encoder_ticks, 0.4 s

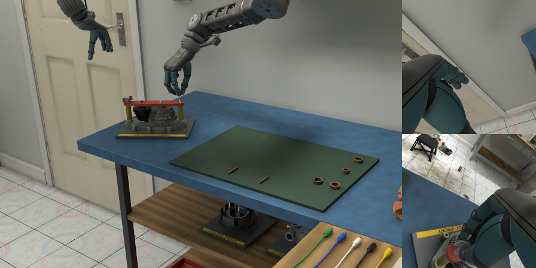R joints 48 5 -96 75 91 -74 -100, 259 89 940, -3 2 -100, -97 25 3, 6, tips 14 35 124, 24 54 125, 6 58 125, -10 43 56. L joints -10 104 -56 120 -26 -29 130, 299 491 1012, 1 0 -100, -99 -17 -1, 96, tips 15 12 123, 21 -106 124, 4 -106 125, -13 -107 122. Torso joints 603. Base. Camera -1010 -1001 1473, 72 58 -38, 61 -79 -5
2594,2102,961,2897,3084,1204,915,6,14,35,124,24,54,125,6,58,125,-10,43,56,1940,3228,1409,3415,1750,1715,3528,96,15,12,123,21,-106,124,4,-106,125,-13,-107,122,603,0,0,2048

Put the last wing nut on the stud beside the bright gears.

2586,2094,957,2874,3078,1207,906,0,14,47,120,22,49,123,6,51,122,-10,43,56,1940,3228,1409,3415,1751,1715,3528,96,15,12,123,21,-106,124,4,-106,125,-13,-107,122,603,0,0,2048
